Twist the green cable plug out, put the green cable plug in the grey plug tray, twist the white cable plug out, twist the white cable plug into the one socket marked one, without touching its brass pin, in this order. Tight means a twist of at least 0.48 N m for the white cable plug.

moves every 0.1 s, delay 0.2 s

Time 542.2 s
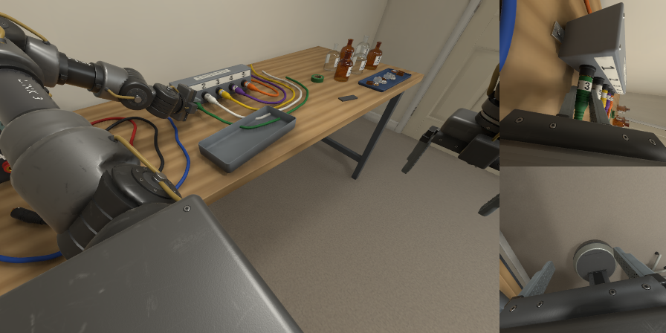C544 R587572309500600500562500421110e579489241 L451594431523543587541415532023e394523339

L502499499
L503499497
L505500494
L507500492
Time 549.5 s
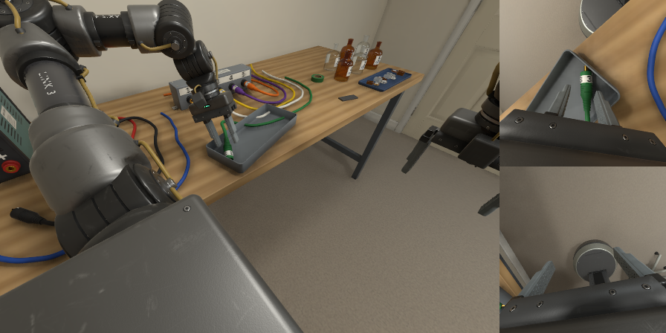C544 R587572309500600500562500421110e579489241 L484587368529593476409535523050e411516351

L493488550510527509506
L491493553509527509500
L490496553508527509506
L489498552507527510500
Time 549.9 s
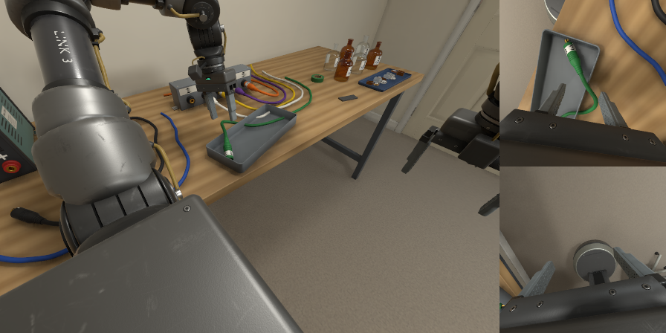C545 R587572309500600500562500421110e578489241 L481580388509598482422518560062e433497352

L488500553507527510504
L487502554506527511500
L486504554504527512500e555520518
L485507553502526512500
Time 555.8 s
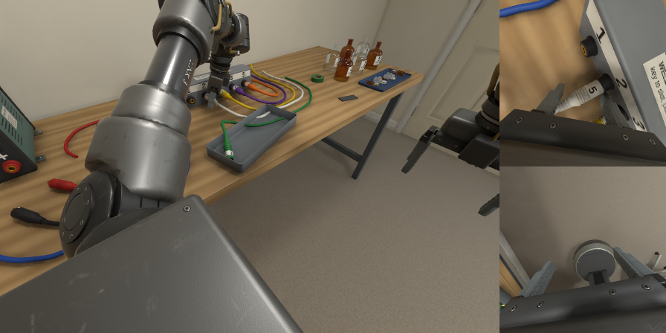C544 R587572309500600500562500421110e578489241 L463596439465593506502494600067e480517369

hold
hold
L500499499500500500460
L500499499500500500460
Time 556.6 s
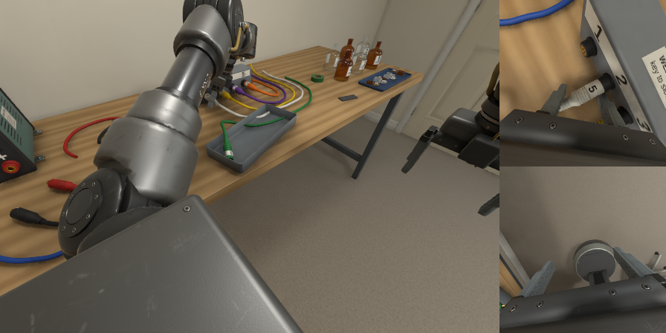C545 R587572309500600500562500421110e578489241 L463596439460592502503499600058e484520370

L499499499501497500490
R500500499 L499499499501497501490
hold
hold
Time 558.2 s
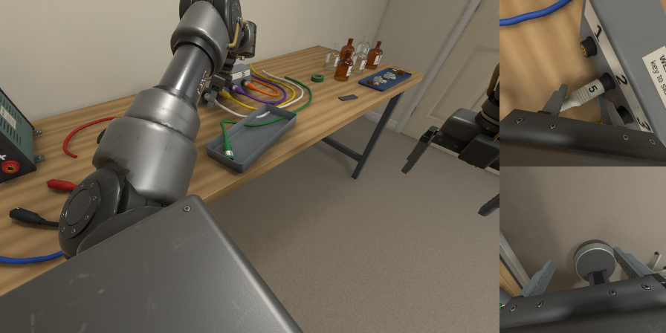C545 R587572309500600500562500421110e578489241 L463596438461592503503498600057e483518369

L498495500509490502500
L497494500509490502500
L497494500510490502500
hold
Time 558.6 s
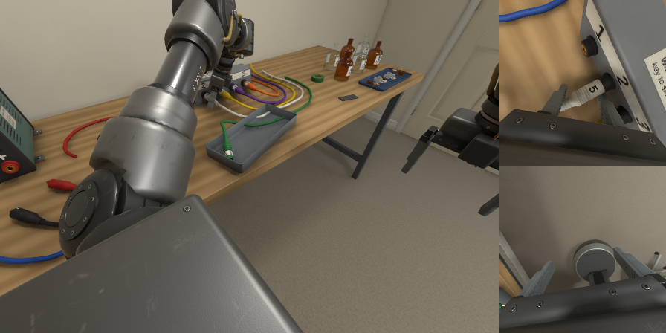C545 R587572309500600500562500421110e578489241 L463596438463593505502496600057e480516369

hold
L497494500
hold
hold
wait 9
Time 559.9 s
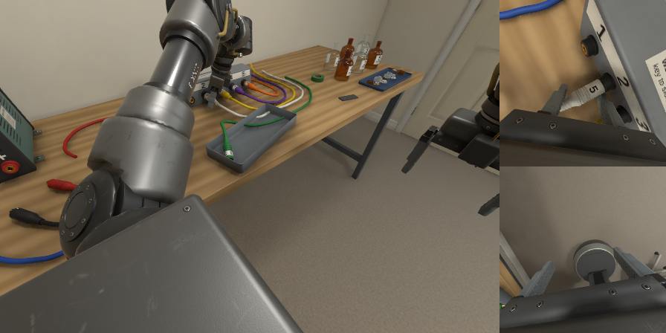C545 R587572309500600500562500421110e578489241 L463596438465593506502494600057e479515368

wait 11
L497494500508490504500
hold
L497494500509490503500
hold
L497494500509489503500
hold
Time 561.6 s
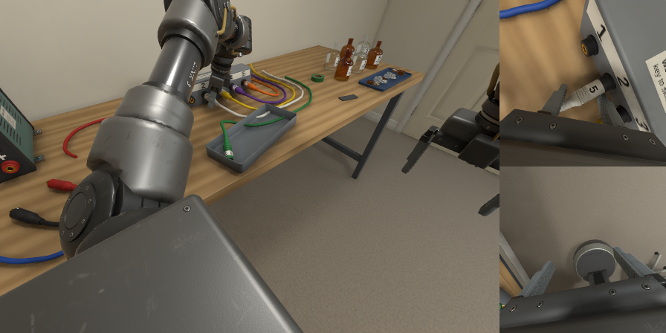C545 R587572309500600500562500421110e578489241 L463596438466594507502494600057e477514368

hold
hold
hold
hold
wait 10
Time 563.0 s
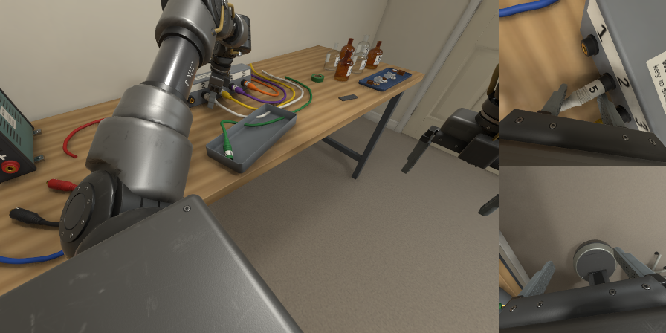C545 R587572309500600500562500421110e578489241 L463596438466594507502493600057e477514368

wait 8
L497494500509489503500
hold
L497494500510489502500
L497494500510489501500
L497494500510489501500
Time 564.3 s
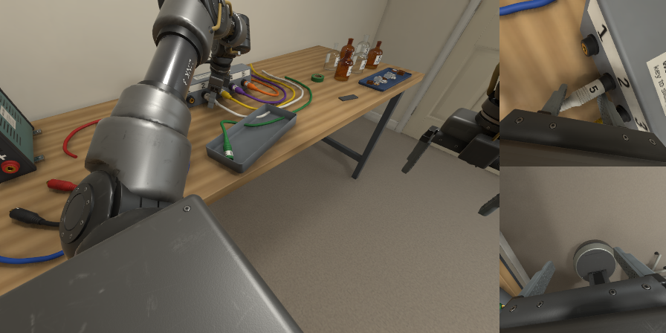C545 R587572309500600500562500421110e578489241 L463596438468594509502491600057e475513368

L497494500510489501500
L497494500510489500500
L496494500510489500500
L496494500510489499500
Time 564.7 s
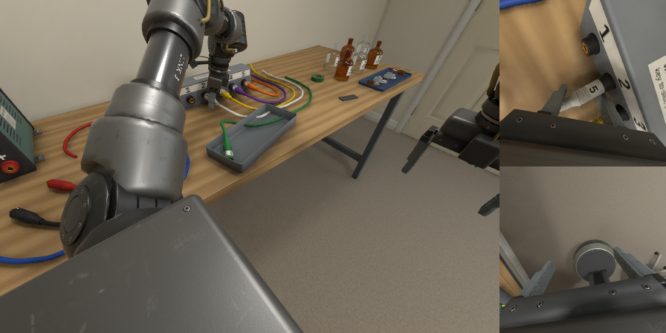C545 R587572309500600500562500421110e578489241 L463596438472595512501488599057e470510367

L496495500510489498500
L497495500510489497500
L497495500509489497500
L496495500509489496500
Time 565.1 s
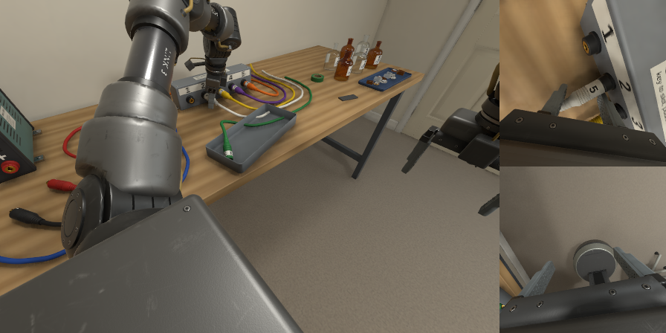C545 R587572309500600500562500421110e578489241 L463596439479596518500482598057e462508366

L497496500509490495500
L497496500509490494500
L497496500509490493500
L497497500508491491500
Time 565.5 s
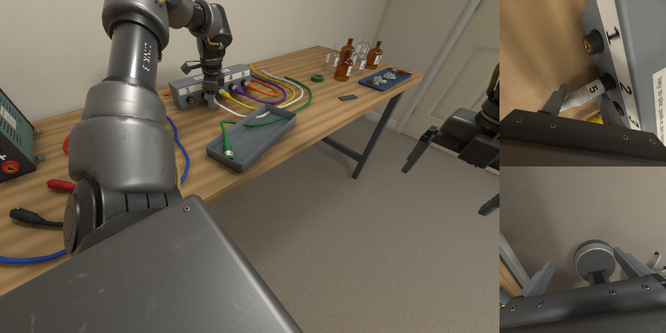C545 R587572309500600500562500421110e578489241 L464596439489596525498475597057e452507364

L497497500508492490500
L497498500508492489500
L498498500507493489512
L498498500503495493500
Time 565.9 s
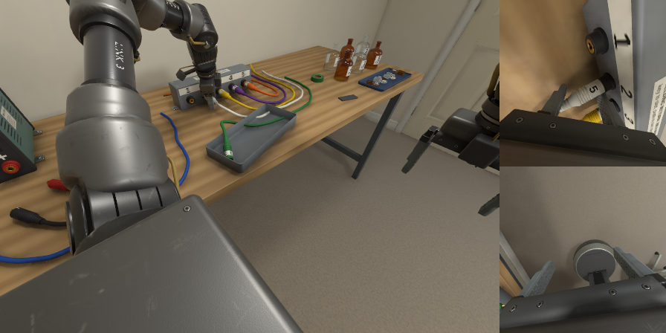C545 R587572309500600500562500421110e578489241 L464596440502593536494464593057e437508361

L498499499500497497500
hold
L499499500499498501500
L498499500497502506500
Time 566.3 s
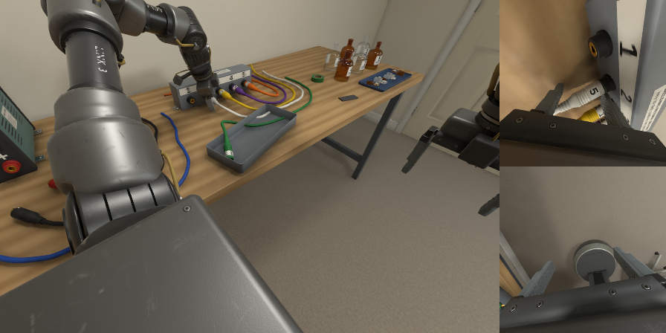C545 R587572309500600500562500421110e578489241 L464596440508592539491462592069e431510360

L497499499495507510495
L498499499494510512500
L499499499493511513488
L499498499493511513500
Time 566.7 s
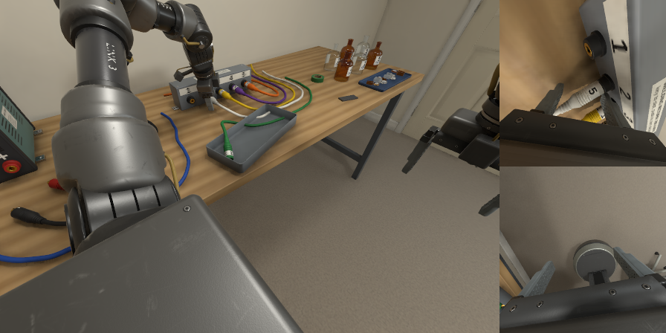C544 R587572309500600500562500421110e578489241 L463596440500595533504467594069e440507362

R500500500 L499499498493512513494
L499498499494512513500
L499499499494511513495
L499499499493511513500
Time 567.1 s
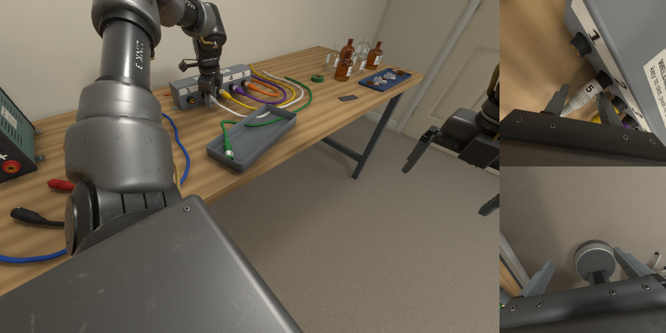C545 R587572309500600500562500421110e578489241 L463595439486596524526480595052e455505364

L499499499493512513496
L499498500494512513500
R500499499 L499498500494511512497e528508503
L499498500493511512500e525512504
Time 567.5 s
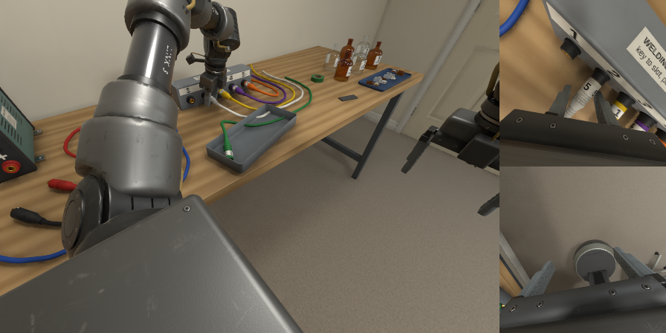C545 R587572309500600500562500421110e578489241 L462595439472594518544496590044e469507366

L499499500493511513497
L500499500494512513500e523512503
L500498500494512513497
L499498500493511513500e522515502
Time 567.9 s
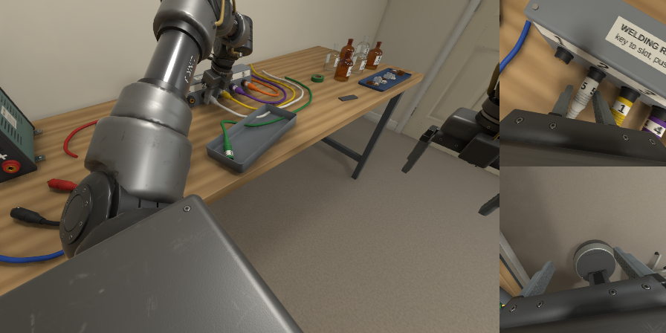C545 R587572309500600500562500421110e578489241 L462595439457589515558514580038e480512367

L499499500493511513500e519517503
L500499501494511513500e512520505
L500498501494511513500e511520505
L499499500493511513500e511519503
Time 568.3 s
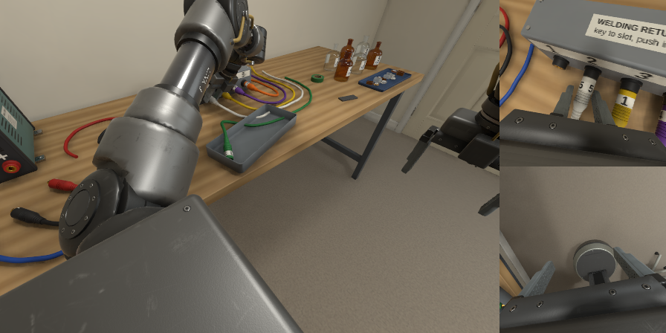C545 R587572309500600500562500421110e578489241 L462594440444581515566533568035e487519369

L499499499493511512500e509517503
L500499499496507508500
L500499500
hold
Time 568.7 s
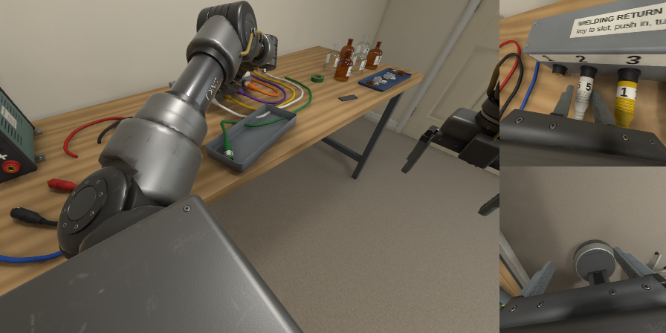C545 R587572309500600500562500421110e578488241 L462594439434573517568549554035e491525370

hold
L500500500500500500465
hold
hold
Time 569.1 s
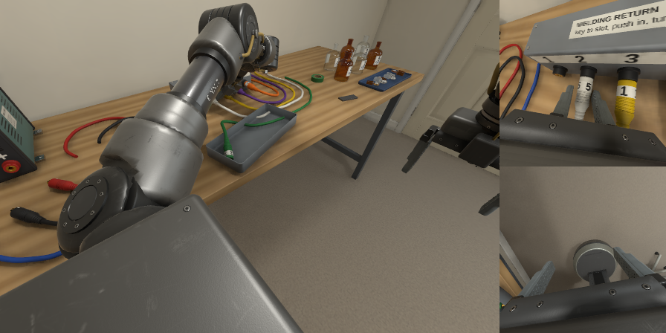C545 R587572309500600500562500421110e578489241 L462594440433573517568549554031e491525370

hold
L499499499501499499500
L500499499505499494500
L500500499509500488500
